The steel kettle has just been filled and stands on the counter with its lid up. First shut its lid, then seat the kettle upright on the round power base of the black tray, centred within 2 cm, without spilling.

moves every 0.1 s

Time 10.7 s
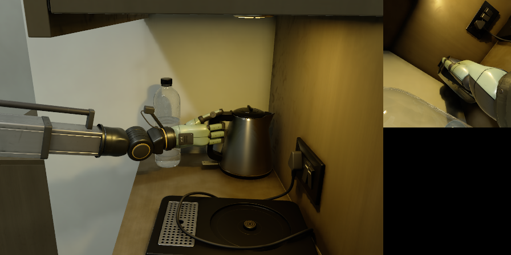C519 R514578482549497587587500451000t564596579i523572601m505574606r487569601e444577441

Ri500499500r500498499
Ri500502502m500490490r500503502
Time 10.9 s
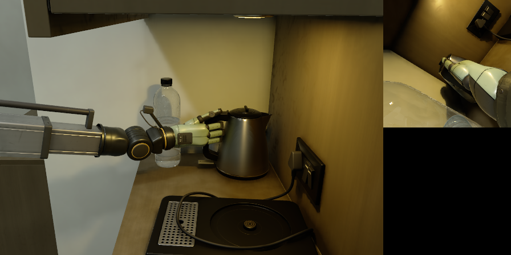C519 R513578483549496587587501451000t564597579i523567597m505565598r487563597e443577441

R499499500499499500500i500498498m500499499r500498498
R500499500i500497498m501498498r500497498
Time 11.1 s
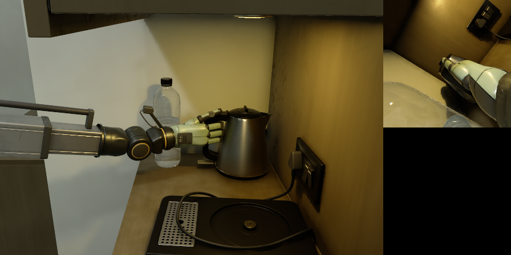C519 R513578483548496588588501452000t564597579i523569599m504563597r487566599e443577441

Ri500496497m501497497r500496497
R501499501500499500500i500495496m500496496r501496496
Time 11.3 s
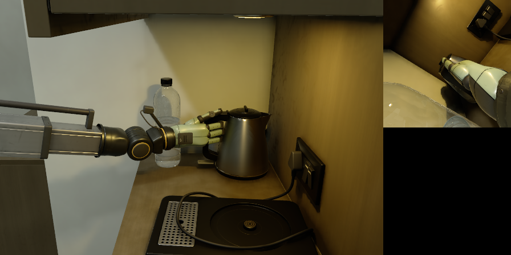C519 R513578483548497588588500452000t564597579i523566597m505562597r487562596e443577441

Ri500494495m500495495r501495495
R500499501500499500500i500494495m500495494r500495495
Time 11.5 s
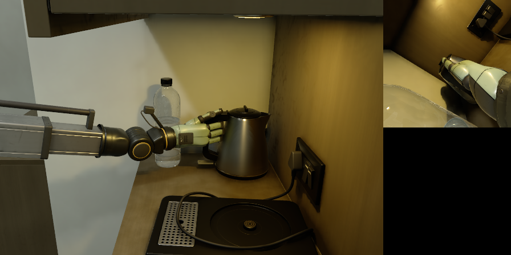C519 R514578483547496588588500453000t564597579i523563595m505560595r488560594e444577441

R500499501i499494495m500495494r500495495
R500499501499498500500
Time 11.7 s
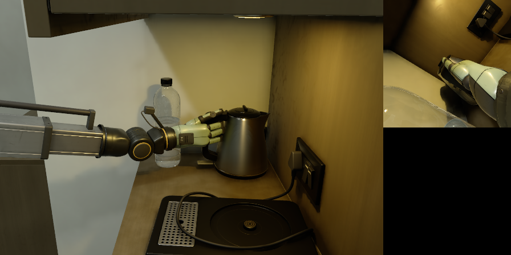C519 R514578483547496588588501453000t564597579i522561593m505558593r488558592e444577441

R500499502i500496496m500496495r500497496
R500499502499497500500i500496496r500497496
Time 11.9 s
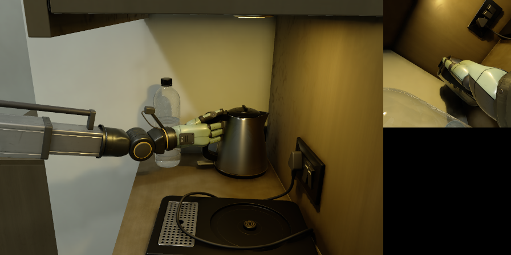C519 R514578483547496588589500453000t563598579i522560592m505556593r488557591e444577440

R501500502m500496495r500497496
R501500502499497500500i500496496m500497495r500497496
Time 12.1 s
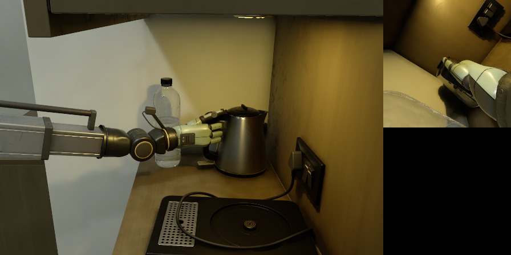C519 R514578483545496589589500455000t564597578i522559591m505554592r488556590e445577440

R500500502499497500500i500496496m500497495r500497496
R500500502499497500500i500496496m500497495
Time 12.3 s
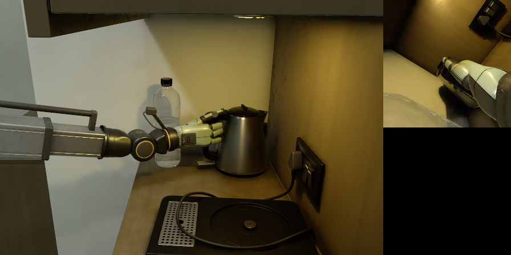C519 R515578483544495590590500456000t564598578i522558591m505553591r487554589e446577439

R500500502499497500500i500496496m500497495r501497496
R501500502499497500500m500497494
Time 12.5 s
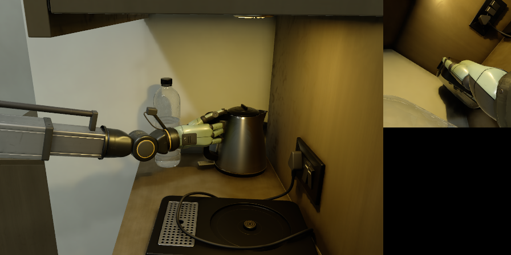C519 R515578483543495590590500457000t564598578i522557590m505552591r487553589e446577439

R501500502499497500500i500496496m500497494r501497496
R501500502499497501500
